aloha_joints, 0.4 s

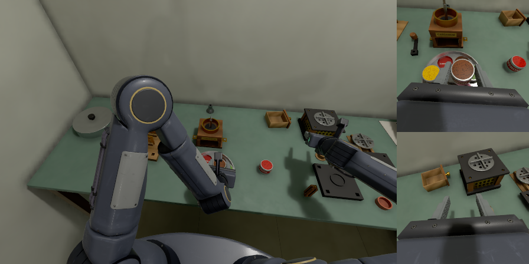R joints 72 53 68 107 46 -37 75, 587 -412 129, 81 -15 -57, -18 -98 0, 57. L joints -31 52 18 130 55 -68 147, 420 -26 107, 82 -7 -57, -8 -100 0, 51. Torso joints 509. Base. Head 7 49. Camera 50 8 719, 64 8 -76, 12 -99 0
[-0.542, 0.912, 0.307, 2.268, 0.966, -1.181, 2.565, 0.46, 1.257, 0.933, 1.189, 1.865, 0.796, -0.640, 1.310, 0.52, 0.509, 0.000, 0.000, 0.000, 0.124, 0.862]

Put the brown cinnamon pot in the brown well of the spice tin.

[-0.489, 0.921, 0.274, 2.176, 0.920, -1.104, 2.496, 0.41, 1.256, 0.933, 1.188, 1.864, 0.796, -0.640, 1.309, 0.52, 0.509, 0.000, 0.000, 0.000, 0.123, 0.862]
